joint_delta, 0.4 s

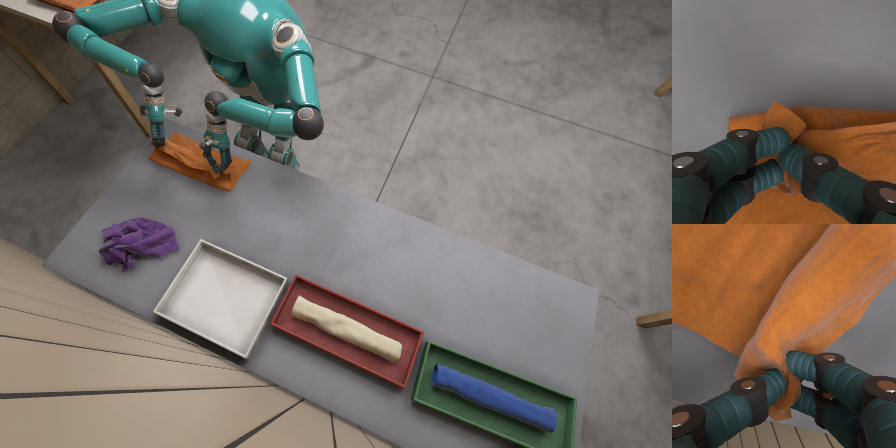R joints 106 63 -82 131 60 -82 52, 474 -121 78, 46 0 -89, 63 70 33, 0, tips 0 -6 143, 12 7 145, -12 7 145. L joints 98 63 -73 130 -120 86 0, 479 127 77, 45 0 -89, -2 -100 -1, 0, tips 0 6 143, 12 -5 144, -12 -6 145. Torso joints 409. Base. Camera 940 769 1116, -39 -15 -91, -42 91 2

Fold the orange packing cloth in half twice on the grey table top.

R502501490507490503510500t500510495i500492497m500492497 L494500498506490498507500t500493496i500504498m500505498 B500500500
